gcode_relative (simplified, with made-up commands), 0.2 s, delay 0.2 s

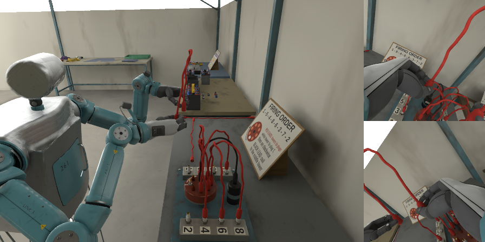R 561 5 394, 34 94 -10, 94 -34 0, 12, tips 15 31 125, 21 59 125, 4 59 126. L 584 151 392, 46 -79 -41, -87 -50 0, 12, tips 15 -31 124, 21 -59 126, 5 -58 125. Base. Camera 589 -701 699, -1 91 -41, 100 1 -2

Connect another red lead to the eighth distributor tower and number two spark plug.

T1 G91 G1 X0.0 Y0.0 Z0.0 A0.0 B0.0 C0.0 S0.3
T2 G91 G1 X0.0 Y0.0 Z0.0 A0.0 B0.0 C0.0 S0.0
M100 (base) 7.9 -43.0 2.0
